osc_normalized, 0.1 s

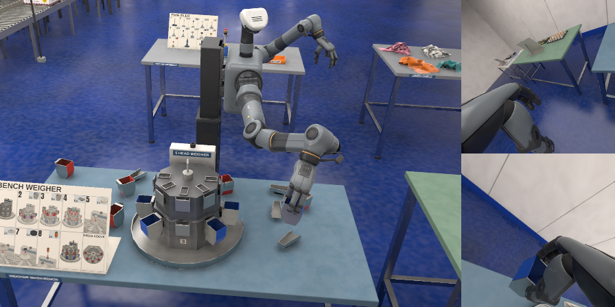R 242 -859 1056, -20 7 -98, -29 -96 -1, 47, tips 17 14 124, 26 77 125, 6 77 125, -14 43 57. L 470 281 1154, 1 1 -100, -86 51 0, 69, tips 17 -4 124, 27 -89 125, 6 -89 125, -13 -40 67. Base. Camera 54 -1946 1865, -2 86 -51, 100 5 5

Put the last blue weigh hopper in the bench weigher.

[-0.103, -0.035, 0.104, 0.000, 0.000, 0.000, 0.34, 0.000, 0.000, 0.000, 0.000, 0.000, 0.000, 0.000, 0.000, 0.000, 0.000, 0.000, 0.000, 0.000, 0.000, 0.000, 0.000, 0.000, 0.000, -0.45, 0.000, 0.000, 0.000, 0.000, 0.000, 0.000, 0.000, 0.000, 0.000, 0.000, 0.000, 0.000, 0.000, 0.000, 0.000]
